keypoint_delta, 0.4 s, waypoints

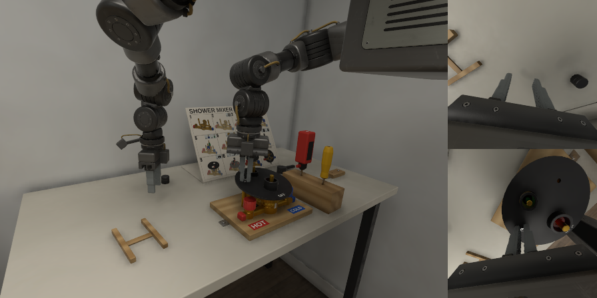R 74 271 638, 0 100 -1, 99 0 -14, 8. L -199 325 671, 0 100 1, 4 -1 100, 44. Base. Camera 386, 1 29 96, 100 -4 0

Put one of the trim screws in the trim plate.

R500500500490500502509500499 L500500500 B500500500
